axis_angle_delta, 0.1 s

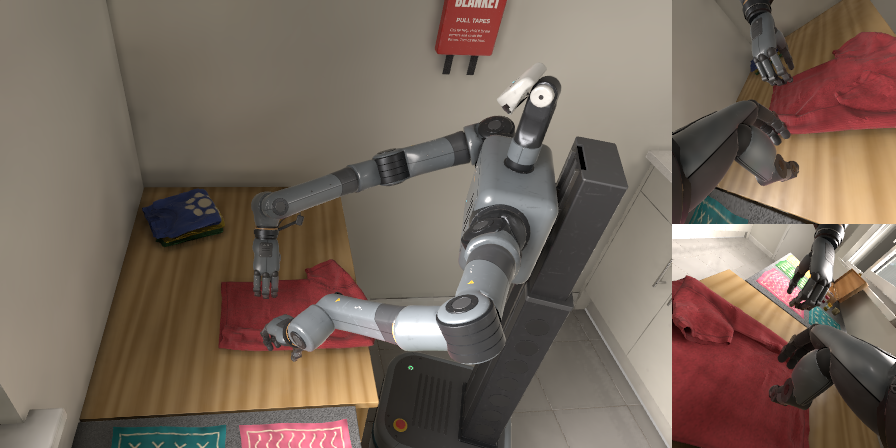R 587 166 96, -1 1 -100, -28 96 1, 38, tips 17 20 123, 26 74 124, 6 74 124, -15 74 121. L 476 355 109, -2 0 -100, -80 60 1, 37, tips 17 -20 123, 26 -74 125, 6 -74 124, -15 -74 121. Base. Camera 247 1081 1156, 15 -75 -65, -96 -26 8

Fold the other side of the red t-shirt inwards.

right position: -0.7 -1.7 -0.1; rotation: -0.05 0.01 -1.00 0.8; gripper: 3.0; thumb: 0.0 0.5 -0.1; index: 0.0 -0.3 0.0; middle: 0.0 -0.1 0.0; ring: 0.0 -0.2 0.0
left position: 1.0 -0.6 0.0; gripper: 3.1; thumb: 0.0 -0.3 0.0; index: 0.0 0.2 -0.1; middle: 0.0 0.1 0.0; ring: 0.0 0.3 0.0
